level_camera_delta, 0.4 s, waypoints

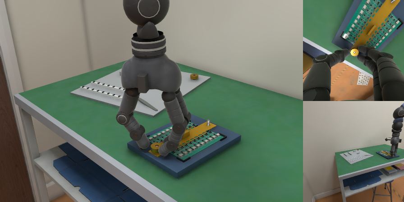R -13 365 616, 1 100 -1, 95 -1 -31, 24, tips 0 -24 176, 15 22 178, -15 22 178. Camera 1189, -2 41 91, 100 5 0

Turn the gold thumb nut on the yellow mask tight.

R500500499500486500498t500502500i500498500m500498500
